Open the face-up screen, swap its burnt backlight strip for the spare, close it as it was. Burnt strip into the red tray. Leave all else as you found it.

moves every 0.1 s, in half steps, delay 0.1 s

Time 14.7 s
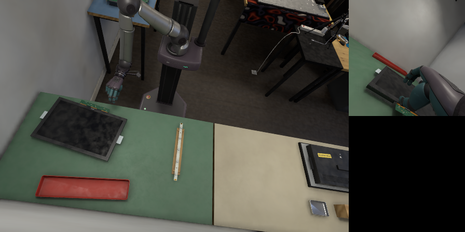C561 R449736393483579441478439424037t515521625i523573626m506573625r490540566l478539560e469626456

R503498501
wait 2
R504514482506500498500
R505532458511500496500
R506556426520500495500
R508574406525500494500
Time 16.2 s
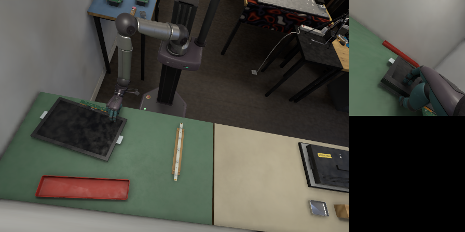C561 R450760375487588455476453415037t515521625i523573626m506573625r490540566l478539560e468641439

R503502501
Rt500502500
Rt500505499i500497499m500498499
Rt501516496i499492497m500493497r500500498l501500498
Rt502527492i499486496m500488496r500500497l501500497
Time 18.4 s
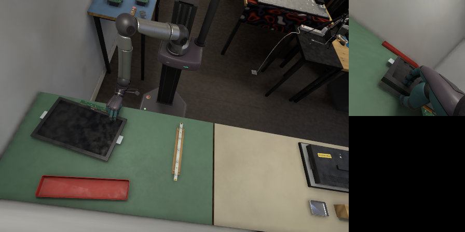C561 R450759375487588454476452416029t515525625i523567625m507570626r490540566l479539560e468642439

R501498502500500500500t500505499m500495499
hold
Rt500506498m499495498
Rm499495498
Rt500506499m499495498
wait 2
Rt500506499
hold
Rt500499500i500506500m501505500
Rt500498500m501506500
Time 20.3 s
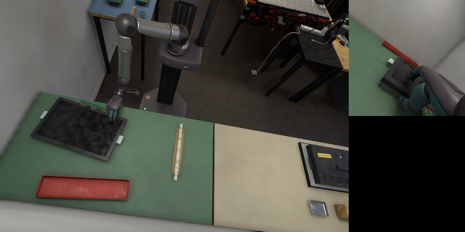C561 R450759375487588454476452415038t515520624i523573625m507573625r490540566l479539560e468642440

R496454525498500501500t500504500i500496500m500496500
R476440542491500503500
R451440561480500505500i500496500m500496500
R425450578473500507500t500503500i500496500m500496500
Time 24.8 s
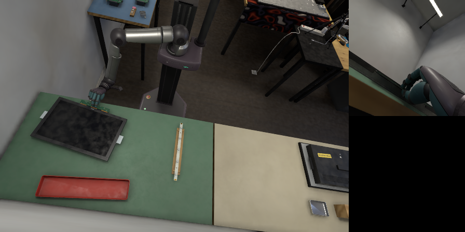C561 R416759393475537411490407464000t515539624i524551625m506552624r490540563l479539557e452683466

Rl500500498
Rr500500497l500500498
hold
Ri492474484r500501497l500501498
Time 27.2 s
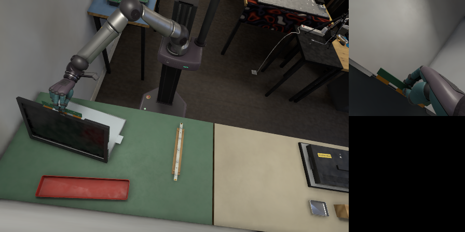C561 R403693347483574435480433428000t515543622i524552625m506552625r490543556l478542551e474627445

R540388474512502498500
R582418487e560430509
R616452486e561428519
R640478484500498500500e563430523
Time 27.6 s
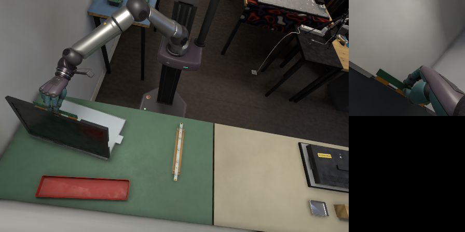C561 R406679340484581443478441422000t515543622i524552625m506553625r490543556l478542551e482620441

R655490483500496500500e565436522
R661494483e566442520
R664496484502496499500
R664496484502496499500t509543470i492471482m498474481
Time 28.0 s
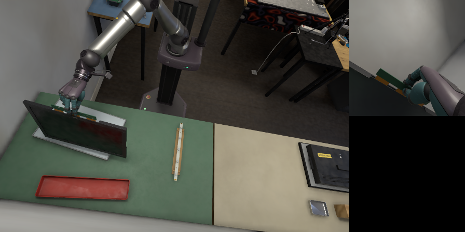C561 R428677337485581443478441422000t514543622i524552625m506553625r490543556l478542551e492609445

R666496484
R664496484502496499500
R664496484502496499500
R662496485500494500500
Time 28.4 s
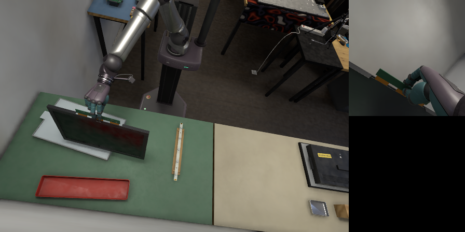C561 R452677334486582444480442421000t515543622i524552625m506553625r490543556l478542551e504602447

R662496485
R661496483500496500500
R661494483502496499500
R661494483502496499500
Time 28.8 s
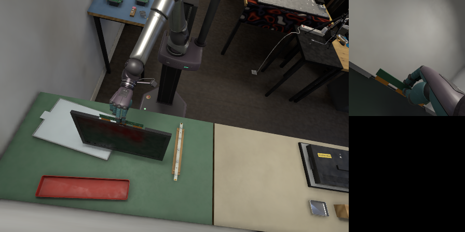C561 R477677331487582444482443420000t515543622i524552625m506553625r490543556l478542551e516597447

R662494485502496499500
R662496485500496500500
R662496485500496500500t509543471m498474480
R659496484500496500500
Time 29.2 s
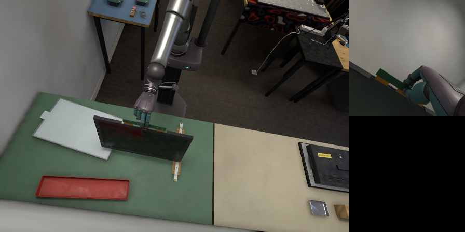C561 R501677328488583445483444419000t515543622i524552625m506553625r490543556l478542551e529595446

R659494484500496500500
R659494484500496500500
R662494485500496500500
R662494485500496500500
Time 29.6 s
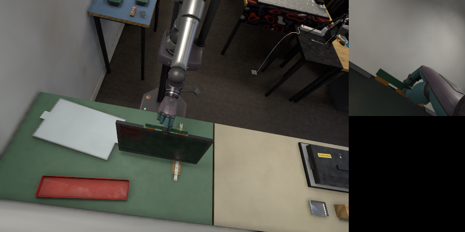C561 R525677325489583445485444418000t515543622i524552625m506553625r490543556l478542551e543595446

R662494485
R662494485500496500500i492470481e621530503
R662496485e632538508
R661494483499496498500e644552514
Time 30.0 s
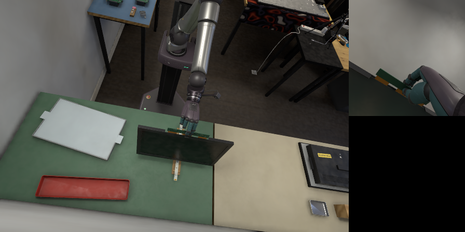C561 R550677322490584446486445418000t515543622i524552625m506553625r490543556l478542551e559598446

R657494484499496498500e657568520
R637494487499496498500e661584527
R617494490
R601490493497496499500t508542472i492470481m498473479
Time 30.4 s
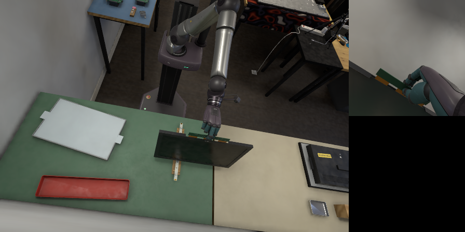C561 R573677319491584447488446417000t515543622i523552625m506553625r490543556l478542551e581606448

R599486492e674674538
R613482491497496499500
R626484491498496501500
R628490492
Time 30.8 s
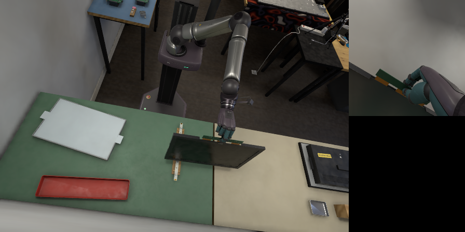C561 R589677317493585447489447416000t514542622i523552625m506553625r490543556l478542551e607629453

R620498493
R605508492
R590514492500500500500e524592490
R572522494e516574490
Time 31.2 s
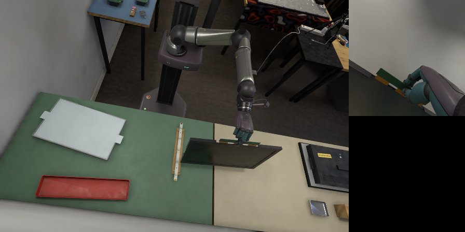C561 R608677315493585447490447416000t514542622i523552625m506553625r490543556l478542551e618650455

R558524497e511560488
R542522498498498501500e508546491
R530518500
R515508501
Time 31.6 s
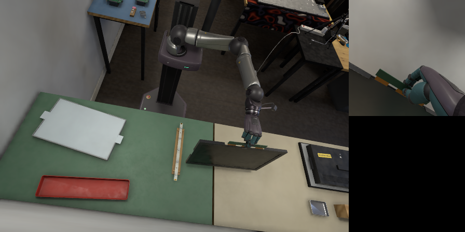C561 R619681314493585448490447416000t514542622i523552625m506553625r490543556l478542551e620660453

R507502502
hold
hold
hold
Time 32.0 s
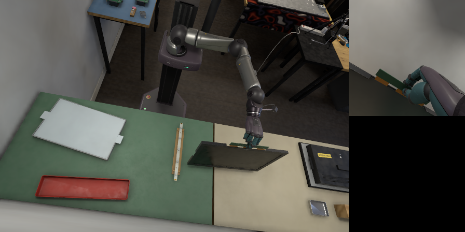C561 R621683314494585447491447416000t514542622i523552625m506553625r490543556l478542551e620662453

R498494505499500498500
hold
R497494503e497486499
R497494503t509542473m498473478e493462498
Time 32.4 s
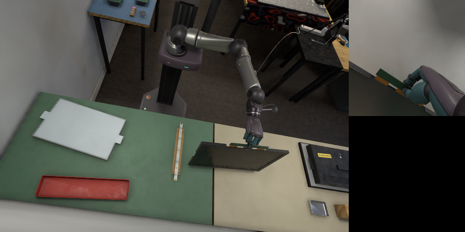C561 R621683314494585447491447416000t514542622i523552625m506553625r490543556l478542551e620662453

Re487440500
Re483428499
Re480430496
Re479436494
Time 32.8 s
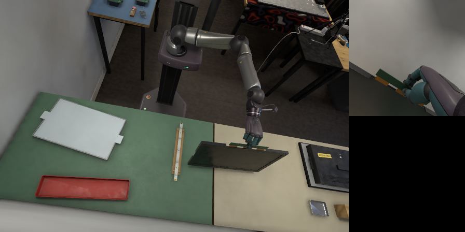C561 R621683314494585447490447416000t515542623i523551625m506552625r490543556l478542551e619655453

R499494504e477440495
Re478446491
Re478452491
Re477456489
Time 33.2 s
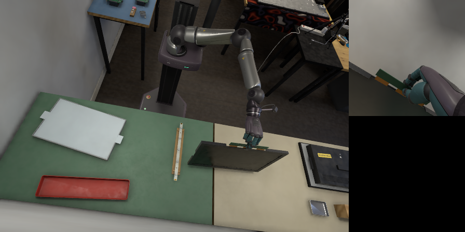C561 R621683314494585447490447416000t515542623i523551625m506552625r490543556l478542551e615645453

Re477458487
Re475458488
Re476462485
Re474464486
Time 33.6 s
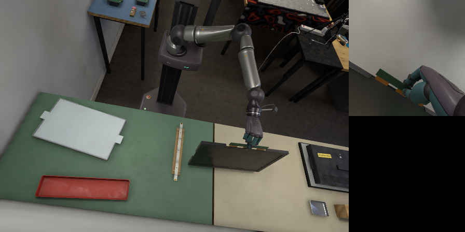C561 R621683314494585447490447416000t515542623i523551625m506552625r490543556l478542551e611638451

Rt509542473i491470480e473464484
Re471464482
Re468464481
Re465464478
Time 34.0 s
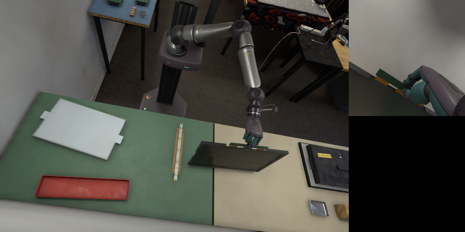C561 R621683314494585447490447416000t515542623i524551625m506552625r490543556l478542551e607632449

Re463464477
R497494503e459464474
Re456464471
Re450462466
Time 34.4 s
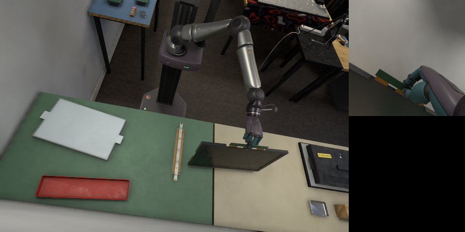C561 R621683314494585447490447416000t515542623i524551625m506552625r490543556l478542551e602626446

Rm498472477e445464462
R498504507498502501500e460478469
R500524513e487498481
R503542528496504501500
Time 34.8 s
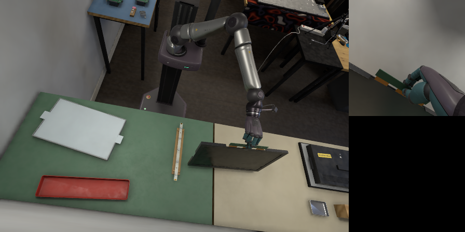C561 R621684314494585447490447416000t515542623i524551625m506552625r490543556l478542551e594620441

R506552549494504500500
R507548571490504501500
R508540590486502503500
R508534605480502503500
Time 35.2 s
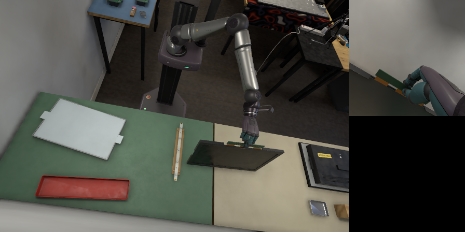C561 R622691319493584446489445417000t515542623i524551625m506552625r490543556l478542551e598622445

R509534613478500503500
R510538623472500503500
R512544633466500505500
R514554639458500506500e567586627
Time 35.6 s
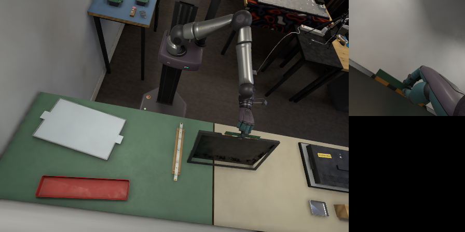C561 R624697335491578438489437423000t515542623i524551625m506552625r490543556l478542551e609627461

R515564643453500505500e561604623
R514578639451500506500
R512590633451500506500e544618586
R508602624456500507500e533604546
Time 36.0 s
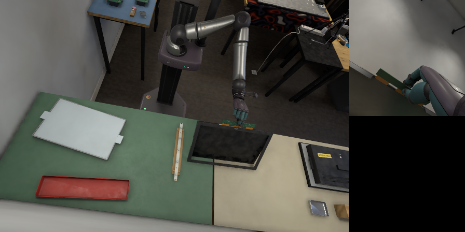C561 R626706355489562422492421439000t515542623i524551625m506552625r490543556l478542551e618641480

R508612616460500505500e525588506
R506622606470500504500e521588488
R505630595478500503500e520600495
R503636583486500503500e516608503
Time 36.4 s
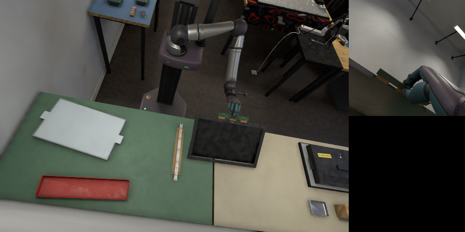C561 R628721372489543410494410457000t515541623i524551625m506552624r490543556l478542551e623656486

R502640573
R500642561496500501500t509544471i491470480m498474479
R500638549
R497628535
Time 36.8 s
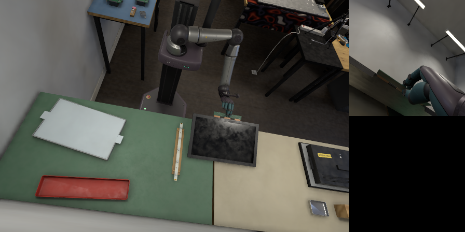C561 R630741384489537408496407463000t515540624i524550625m506550624r490543556l478542551e625673487

R498612524502500499500
R497590516t509546469i492472481m498476481
R497570510
R498546507
